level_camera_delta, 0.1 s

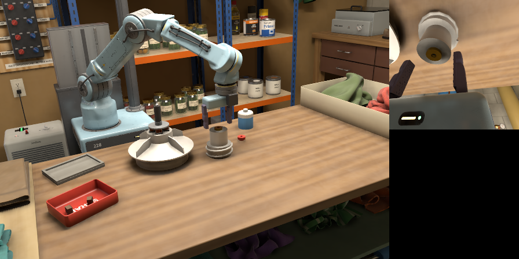R 80 409 1110, 0 100 0, 91 0 42, 72. Base. Camera 521, -2 37 93, 100 6 0

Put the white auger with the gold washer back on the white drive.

R500524499 B500500500
